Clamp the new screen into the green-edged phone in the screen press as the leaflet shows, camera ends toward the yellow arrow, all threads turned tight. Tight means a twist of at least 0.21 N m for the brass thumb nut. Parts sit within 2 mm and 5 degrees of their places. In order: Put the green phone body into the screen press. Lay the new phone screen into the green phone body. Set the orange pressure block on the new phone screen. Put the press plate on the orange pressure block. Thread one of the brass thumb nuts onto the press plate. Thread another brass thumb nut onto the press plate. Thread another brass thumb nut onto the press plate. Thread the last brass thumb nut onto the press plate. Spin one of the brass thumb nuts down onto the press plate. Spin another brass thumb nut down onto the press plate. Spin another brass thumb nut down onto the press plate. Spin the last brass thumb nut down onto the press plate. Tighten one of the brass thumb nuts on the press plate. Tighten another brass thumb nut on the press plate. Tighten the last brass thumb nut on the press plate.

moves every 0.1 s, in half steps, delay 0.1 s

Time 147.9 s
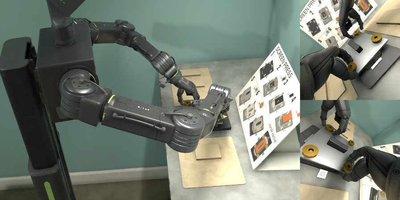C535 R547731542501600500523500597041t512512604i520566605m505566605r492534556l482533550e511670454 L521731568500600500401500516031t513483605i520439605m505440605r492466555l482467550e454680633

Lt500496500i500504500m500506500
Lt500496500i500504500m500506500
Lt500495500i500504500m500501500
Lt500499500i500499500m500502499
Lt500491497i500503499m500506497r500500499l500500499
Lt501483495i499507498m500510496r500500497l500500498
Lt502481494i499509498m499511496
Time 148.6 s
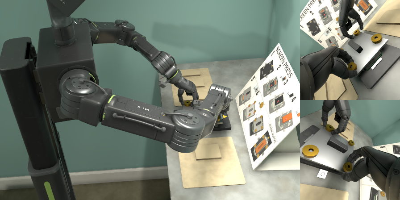C535 R547731542501600500523500597041t512512604i520566605m505566605r492534556l482533550e511670454 L521731568500600500401500516022t513478604i520444605m505444606r492466555l482467549e454680633

L499498498500512500500t502481494i499509498m499512496l501500498
L499500498500532500500t501484495i499507498m499510496r500500498l501500498
L497500499501560502500t501485496m500509497r500500498
L497500499501586502500r500500498l500500498
L497500499501604502500t500484495r499500498l500500498
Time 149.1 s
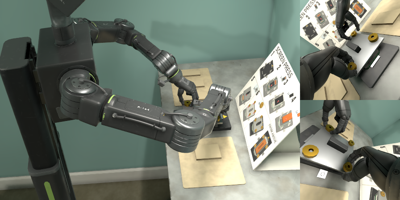C535 R547731542501600500523500597041t512512604i520566605m505566605r492534556l482533550e511670454 L521731567500600501405499531020t514478604i520446605m504445605r492466551l483467546e453678634

L498500501498612501500t499482494i499507498m500510496r499500498
L500498500497606499500t498480493i499509497m500511495r500500498l500499498
L499498498496594497500t495480493i499510497m501511495r500499498
L498496496496570497500t492481494i499511497m501510496e526494486
L498496496497542499500l500499499
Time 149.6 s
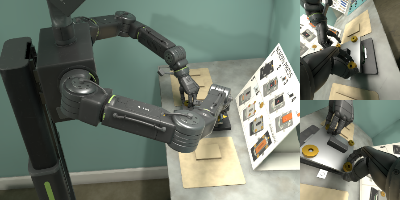C535 R547731542501600500523500597041t512512604i520566605m505566605r492534556l482533550e511670454 L521731568500600501453499588017t520476604i520445605m504447605r492466548l482466544e457671635

Lt490481493r500499499
hold
L496498497500504500500t489480492r500499499l500499500
hold
Lt488480492i499510497
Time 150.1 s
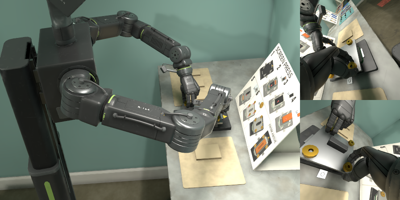C535 R547731542501600500523500597041t512512604i520566605m505566605r492534556l482533550e511670454 L521731568500600500464500593018t519476604i520445605m505447605r492465547l482465543e458670634

hold
hold
hold
Lt488479492i498509497
hold
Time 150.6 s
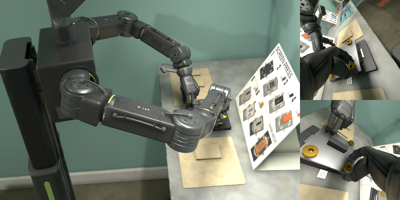C535 R547731542501600500523500597041t512512604i520566605m505566605r492534556l482533550e511670454 L521731567500600500464500593018t517477604i520446605m505447605r492464547l482465543e458670634

hold
L499498498500528500500
L500498500500550500500
L499498498500550500500
hold
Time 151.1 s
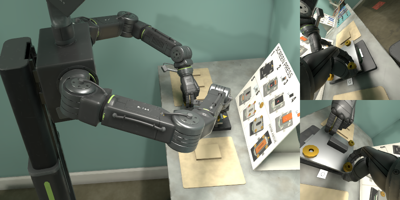C535 R547731542501600500523500597041t512512604i520566605m505566605r492534556l482533550e511670454 L520731568500600501479499598018t517477604i520445605m505446605r492464547l482465543e460671633

hold
hold
hold
hold
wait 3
L499498498500530500500
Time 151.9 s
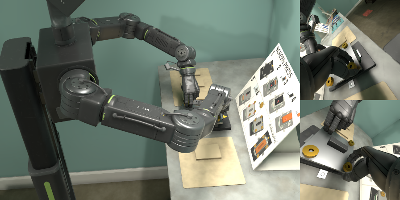C535 R547731542501600500523500597041t512512604i520566605m505566605r492534556l482533550e511670454 L520731568500600501487499599018t517477604i519445605m505446605r492464547l482465543e461672632

L499498498500552500500
L499498498500552500500
hold
hold
L499498498
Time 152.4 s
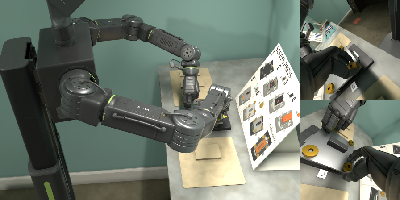C535 R547731542501600500523500597041t512512604i520566605m505566605r492534556l482533550e511670454 L521731567500600500510500599018t519476604i519445605m504447605r492464547l482465543e464673629

hold
hold
hold
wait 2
L499498498500530500500e524496480
L499498498500552500500e540488468
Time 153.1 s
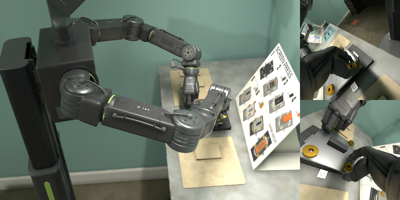C535 R547731542501600500523500597041t512512604i520566605m505566605r492534556l482533550e511670454 L521731567500600501514499599018t520476604i519445605m504447605r492464547l482465543e465673628

L499498498500552500500
hold
hold
hold
hold
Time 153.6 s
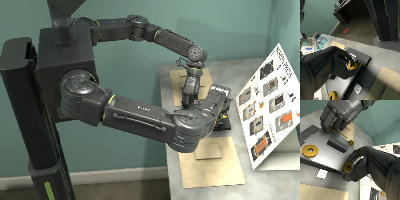C535 R547731542500600500523500597041t512512604i520566605m505566605r492534556l482533550e511670454 L521731568500600500535500594019t513477604i520444605m504447605r492464547l482465543e469671625

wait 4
R497498499500498500500t500499500i500502500m500502500 L495498498500500500500t496490497i500506499m501504499
R497498499500494500500 L495498498500496500500t501500500i500501500m500501500
R497498499500490500500 L496498500500492500500t500501500i500499500m500499500
R497496499500488500500 L496496500500490500500t499501500i499498500m500498500
R496484500500490500500 L496482502501490502500t499501500i500497500m500497500
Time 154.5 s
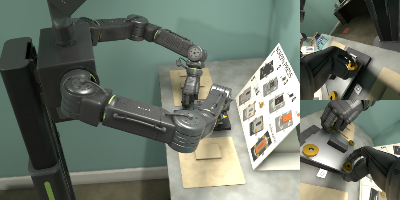C535 R547731542500600500520500598043t512512604i520567605m505568605r492534556l482533550e511670454 L521731567500600500533500594022t514479605i521443605m504446605r492464547l482465543e469671625

R495470498500492500500 L500468500500488500500t499502500i500497500m500497500
R482460491500478500500 L510460507500472500500t499507500i500492500m500490500r500500502l500502502
R467460480500460500500 L521462512500448500500t500509500i500492500m501487499r500501503l500501502
R446470470500436500500 L532472521500422500500m501491500r500502506l500502505e472480531
R434480467500418500500 L540482523500404500500t500504500l500500503e469480532
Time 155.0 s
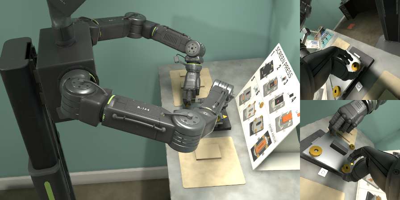C535 R544725540501600500504500600043t512512604i520568605m505568605r492534556l482533550e510669452 L523725569500600501513499599040t513487605i520434605m504433605r492465549l482466545e466668629

R423490476501406502500 L544488524499396498500l500500502e467476533
R420496489499400503500 L545494521499392498500i499500500r500500502l501500501
R419502507499402503500 L548494513498390496500r500500502l501501503
R423508520499408503500e513500565 L548498504498388496500l500500501
R436522523501424502500e513494565 L548500495498388496500r500500501l500500501
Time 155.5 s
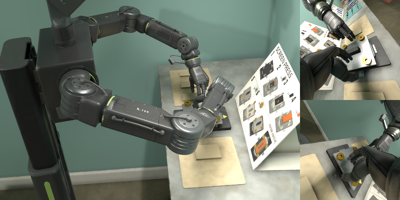C535 R529724537501600500443501582043t512512604i520568605m505568605r492534556l482533550e511671456 L532724573499600502443498582044t512489605i520433605m505432606r492466554l482467549e461664634

R454532519501444502500e511490557 L548502484498390496500l500500501
R472536511500466500500e506494541 L549502477500392496500
R486532502e504498527 L548504475500396496500
R493520499e502498514 L543514478500408496500
L533528480500428496500
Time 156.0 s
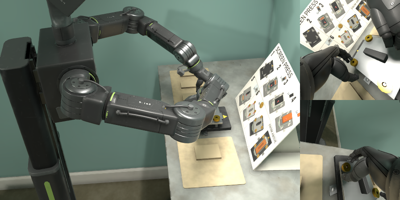C535 R522730541500600500420500560043t512512604i520568605m505568605r492534556l482533550e512669463 L542725570498600500402498522044t512489605i520433605m505432606r492466555l482467550e468666627

R497502499 L520534486502454495500
L507534492
L501522497
L497512499
hold
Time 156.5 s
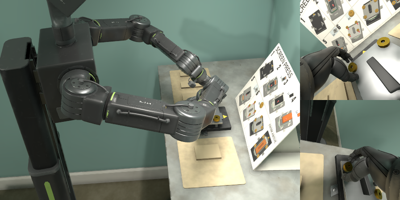C535 R522731541500600500420500560043t512512604i520568605m505568605r492534556l482533550e512669464 L546730569500600501400500496044t512489605i520433605m505432606r492466555l482467550e471671622

L497500499500500500500
hold
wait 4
Rt500505500i500495500m500495500 Lt500495500i500505500m500505500
hold
Rt500505500i500495500m500495500 Lt500495500i500505500m500505500
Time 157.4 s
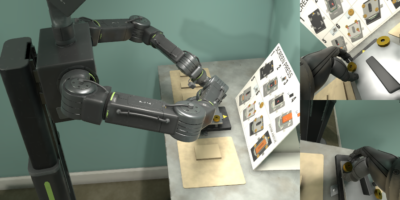C535 R522731541500600500420500560037t512515604i520564605m505564605r492534556l482533550e512669464 L545731569500600501400500496038t513486605i520436605m505436606r492466555l482467550e471671622

Rt500504500i500495500m500495500 Lt500495500i500505500m500505500
Rt500504500i500495500m500495500 Lt500496500i500505500m500505500
Rt500504500i500495500m500495500 Lt500496500i500505500m500506500
Rt500504500i500495500m500495500 Lt500495500i500505500m500506500
Rt500504500i500495500m500495500 Lt500495500i500505500m500506500
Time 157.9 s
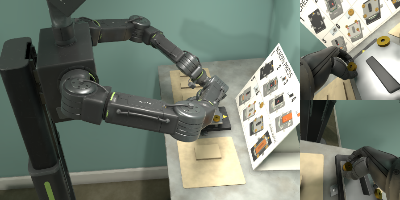C535 R522731540500600500420500560024t512520605i520557605m505557605r492534556l482533550e512669464 L545731569500600501400500496024t513480605i520443606m505444606r492466555l482467550e471671622

Rt500499500i500495500m500495500 Lt500500499i500506500m500506500
Rt501504499i500498499m500498499 Lt500494498i500503499m500503498
Rt501514496i499495498m500495497r500500498l500500498 Lt501485496i499506498m500506497r500499498l500500498
Rt502522493i498491497m500491496 Lt502477493i499510496m500509495r500500497l501500498
R497498499500514500500t502523493i498489497m500490496r500500497l501500498 L497498499500512500500t502477493m500510496
R497498499500536500500t503522493m499489496l501501498 L499498498500536500500i498511496m500511495r500500498l501500498
R497498499500566500500r500500498 L499498498501566502500t503478493r500500498
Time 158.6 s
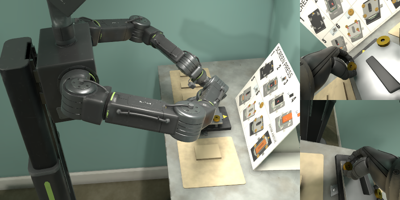C535 R522731541500600500422500563020t512522604i520555605m506555605r492534553l482533548e512669462 L545731569500600500400500499020t512478604i520446605m505446605r492466553l483467548e471671623

R499498498500594500500r500500498l500500498e493484433 L497500499501594502500r500500498l500500498
R499498498502614499500r500500498l500500498 L497500499500612500500t503480494i499510497m500509497r500500498l500500498
R498498496502622499500 L497498499497620499500t503478493i499512497m499511496r500500498
R496498497503624501500i498488496r500500498l500500498e491478447 L500498500497622499500r500500498l500500498
R495500498504624500500 L500498500497624499500i498513496
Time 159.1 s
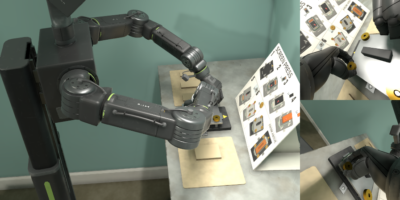C535 R522731540501600498481502598019t513523604i520555606m505554605r492533550l482534545e511664450 L545731569499600502422498563019t512477604i520444606m505445605r492466550l482467545e471666625

R495500498504626500500 L499498498497628499500r499499499l500499499
R497498499504628498500t503520493r500501498l500501499 L498498496496630500500
R500498500505624497500 L496498497496624502500
R500496500505610496500e492554530 L494500496496610502500t498480493i498514495r500499499l500499499e566496396
R500496500503586496500 L494498496496584502500
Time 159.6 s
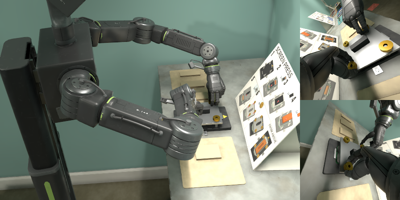C535 R521731540499600499561501579019t509524604i520555605m505556605r492534548l482535543e508674448 L546731569500600502497498600019t516477604i520444606m504447605r491466548l482466544e480671611

R499498498501554497500t509520493m500487494r500501499 L495498498498550501500
R499498498 L496496497500524500500
hold
hold
hold
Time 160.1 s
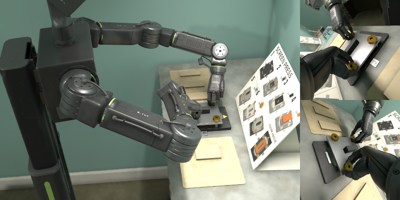C535 R522731541500600500582500557019t509523604i520554605m505555605r492535547l482535543e508676451 L546731569500600500526500597019t514477604i519445605m504447605r492465547l482465543e484669604

R499498498500498500500t507518495i499491497m499490496r500501500 L497498499500498500500t498483494i499510497m501507497r500499500e505492496
R499498498500494500500t503507499i499497499m500496499 L497498499500494500500t499493498i500504499m500503499e504490500
R499498498500490500500t499500500i500501500m500501500r500499500 L497498499500490500500t500501500i500499500m500499500r500501500
R499498498500484500500t500499500i500501500r500499500 L497498499500484500500r500501500
R499498498500468500500t500499500i500502500m500502500 L496498500500468500500t500501500i499498500m500498500
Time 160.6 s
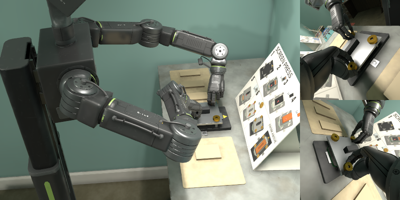C535 R522731541500600500580500560022t509521604i520556605m505557606r492535547l482535543e508676451 L546731569500600500523500597022t514479605i520444605m504446605r492465547l482465543e484668606

R497498499500446500500t500498500i500502500m500502500e503470479 L497498499500446500500t500501500i500498500m500498500
R496500497500420500500t500495500i499506500m500505500r500500501l500500501 L496498500500420500500t500504500i500495500m500494500r500500501l500500501
R496500497500398500500t502493500i500509500m500508500r500500503 L496498500500398500500t499509500i500492500m500490500r500501503l500500502e451478580
R497498499500386500500t503494500i500507500r500499503l500499504 L496498500499386498500t499507500i500493500m501492500l500501502
R502498499502384499500i500505500m500505500r500499505l500499503 L496498500498382496500t499503500i500494500m501495500r500501506l501502504
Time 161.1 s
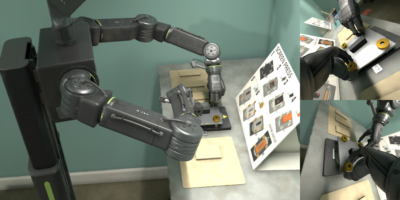C535 R521731540500600498542502591035t510515604i520563605m505563605r492535549l482535544e509666447 L546731569499600503476497597036t514486605i519437605m504438605r492466549l482465544e476665619

R504498500503390501500m500504500 L497498499496386497500i501496500
R507498501504396500500r500500503l501499503 L496500495496394497500l500500503e491446519
R504498503503394501500t501500500 L495500494495396498500l500500502e495478509
R499496503504388503500r500500502 L495500494496390497500r500500501e496514502
R495496503504388503500i501500500l500500501 L499498498498388496500l500500501e501532493
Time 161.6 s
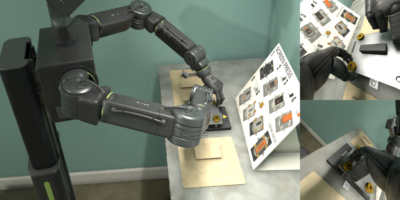C535 R522731540501600498468502595041t512513604i520567605m505567605r492534554l482533549e512665453 L545731569498600502415498552041t513487605i520433605m505434605r492467555l482467549e473657624

R495496503504398503500m500499500l500500501 L503498501499396494500l500500501
R496496502503420501500i500499500 L504496503499418494500i499500500
R498496501501450502500 L503496501500450496500i499501500
R497498499500476500500m500499500 L499496498i500502500
hold
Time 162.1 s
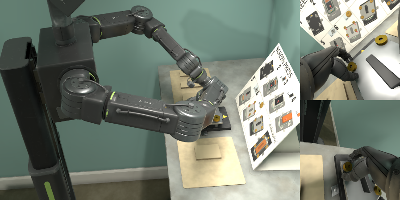C535 R522731541500600500421500562040t513513604i520566605m505566605r492534555l482533550e512668464 L546731569500600500400500498041t513487605i520433605m505434605r492467555l482467550e474662622

hold
hold
hold
hold
Rt500505500i500495500m500495500 Lt500495500i500505500m500505500
hold
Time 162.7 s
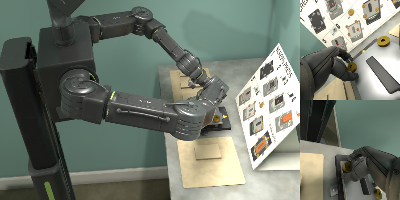C535 R522731541500600500420500560038t513514604i520565605m505565605r492534555l482533550e512668464 L546731569500600501400500496038t513486605i520435605m505435605r492467555l482467550e475662622

Ri500495500m500495500 Lt500495500i500505500m500505500
Rt500504500i500495500m500495500 Lt500495500i500505500m500505500
Ri500495500m500495500 Li500505500m500505500
Rt500504500i500495500m500495500 Lt499495500i500505500m500505500
Rt500504500i500495500m500495500 Lt499498500i500505500m500505500
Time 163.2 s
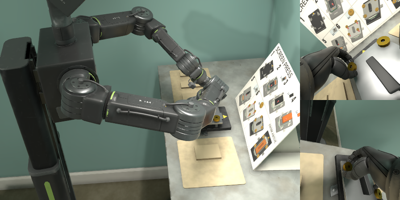C535 R522731541500600500420500560024t513520604i520557605m505557605r492534555l482533550e512668464 L546731569500600501400500496023t513480605i520444605m505444605r492467555l482467550e475662622

Rt500504500i500499500m500495500 Lt499500500i500505500m500503500
Rt500506499i499496499m500497499 Lt500495499i499502499m500502499
Rt501514496i499492498m500494497r500500498l500500498 Lt501486496i499505498m500506497r500499499l500500499
Rt502522493i498488496m500490495 Lt502478493i498509497m500509496r500500497l501500498
Rt502521493r500500497l501500498 Lt502476492i498510497m500511496
R497498499500512500500t502522493i498487496m499489496l501501498 L498498501500510500500i498511496r500500498l501500498
R497498499500536500500r500500498 L498498501500530500500r500500498l501500498
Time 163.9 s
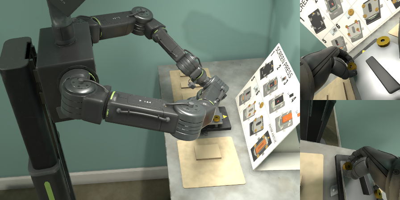C535 R522731541500600500420500560019t512522604i520555605m505554605r492534553l483533548e512668463 L546731569500600501400500496019t513477604i520446605m506445605r492467553l483467548e474662622

R497498499500568500500r500500498l500500498e496488449 L497500499501556502500m499511495r500500498e493480514
R499500498499600498500 L497500499501582502500r500500498l500500498
R499500498499620498500t506522492r500500498l500500498 L497500499499598503500
R499498498502624499500 L498498501498600501500i499511497r500500498l500500498
R499498498504620500500t511521493m500487495r500500498l500501498e495468456 L501498502497598499500
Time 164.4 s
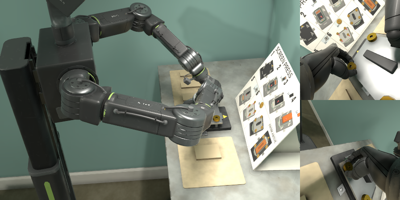C535 R522731540501600498465503594018t506524604i520553605m505556606r492534550l482533545e512663452 L545731568498600502409498542019t513476604i519445605m505444605r492467550l482467545e474657624

R499498498505608502500 L503498501499600498500t501480493m500513495r500499498l500499498
R500498500504594500500t515521493m500485493r499501499 L502498499497606499500
R503498501504566498500 L498498496495600498500t496480493i498514496m500511496
R504498500504538498500 L496498495495586498500t493479492r499499499l500499499
Rt515521493i497492497m498483493r500501499l500501499 L496498495495558498500
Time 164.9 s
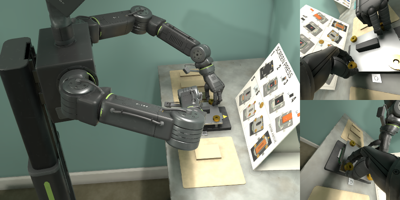C535 R521731541499600499528501596018t506524603i521551605m506558606r491534548l482534543e510664447 L546731569500600502456498590018t520476604i520445606m505447605r492466548l482466543e475665621

L496498497t491479492m500509496
Rt517522492r500501499
Lt490478492i499512496r500499500
hold
hold
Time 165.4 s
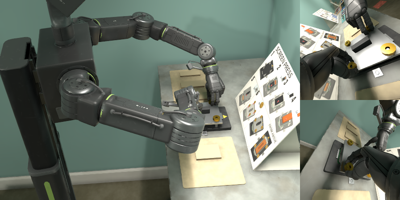C535 R521731541499600500532500595018t508523604i521551605m504556606r492535547l482535543e510664447 L546731569500600500473500596019t518477604i520445606m505446605r491465547l482465543e476667619

Lt489478492
Ri497491497m501485494r500501500
hold
hold
R504498498499530498500 L499498498501530502500t489477491e518504472
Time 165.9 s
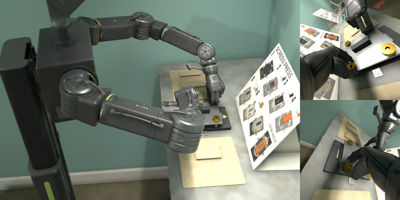C535 R521731541500600500531500595018t508523604i521551605m505556606r492536547l482535543e510664447 L546731569500600500473500596019t516478605i520445605m505446605r491464547l482465543e476666619

R504498498499552498500i496490496m500484493 L497498499501552502500
R504496498501552497500 L496498497500550500500t499480493m500508497
R507496497t510520492 L494498496500532500500
Rt494512496i498494498m499487495 Lt501480493i498514495
R508496489499508498500t491507498i499494498m499486495 L494498496
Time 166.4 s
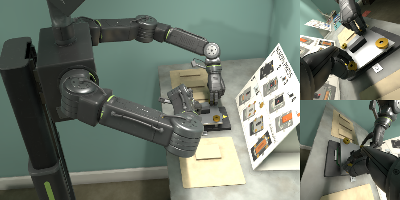C535 R520731542500600501552500586001t524538599i519547604m505555605r492536547l482535543e509669448 L546731569500600500495500600018t509476604i520444606m505447605r491464547l482465543e479668614

Rt491503500
Rt492503499i499492497m500487495
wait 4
Lt500480493i499515495
hold
hold
L494498496501530502500
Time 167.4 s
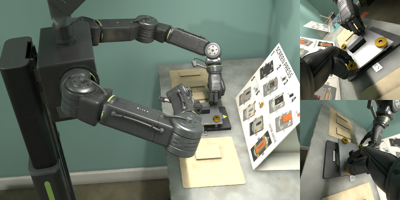C535 R521731542500600501554499584000t524542598i520547604m507553606r492536547l482535543e509669448 L546731569500600500497500600018t510476604i520444605m505447605r491464547l482465543e480668613

L494498496501552502500
L494498496500550500500t500480493
L492498497500534500500
Li498516495m501505498
L490498498
